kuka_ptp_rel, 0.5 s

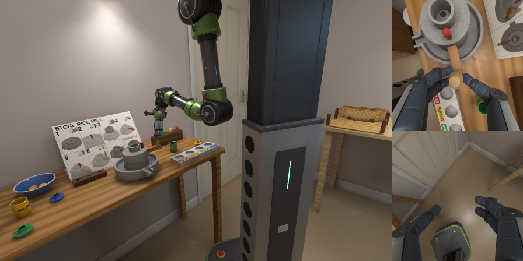R joints 38 -18 131 48 -96 74, 410 -346 249, 47 -17 -87, -34 -94 -1, 64, tips 0 -41 145, 12 40 147, -12 40 146. L joints 28 -16 120 0 -67 153, 361 420 167, -14 26 -96, 98 15 -10, 15, tips 0 16 145, 12 -17 146, -12 -17 146. Torso joints 810. Base. Camera -669 453 511, 92 -24 -31, -27 -96 -6

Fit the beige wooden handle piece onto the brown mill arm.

R: GRIP(63.8)
L: PTP_REL {A1 0.01, A2 -0.06, A3 -0.60, A4 0.00, A5 0.66, A6 -0.01}
L: GRIP(9.8)
L: SET_thumb({thumb_x 0.0, thumb_y 12.1, thumb_z 4.5})
L: SET_index({index_x 0.0, index_y -8.8, index_z 3.2})
L: SET_middle({middle_x 0.0, middle_y -11.9, middle_z 4.4})
